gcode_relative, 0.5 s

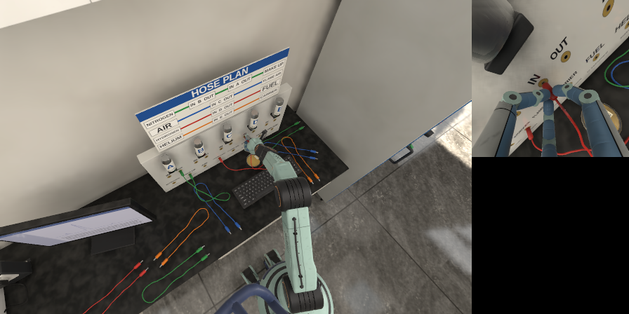R 678 -254 168, 79 -11 -60, -61 -18 -77, 10, tips 0 -9 142, 14 4 145, -14 5 145. Base. Camera 168 169 1216, 39 -26 -89, -54 -84 1

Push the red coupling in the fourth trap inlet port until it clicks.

G91 G1 X-13.7 Y1.1 Z1.6 A0.0 B0.0 C0.0 S20.2
M100 (thumb) 0.0 -6.0 4.1
M100 (index) 0.8 3.4 1.7
M100 (middle) -0.7 2.9 1.7
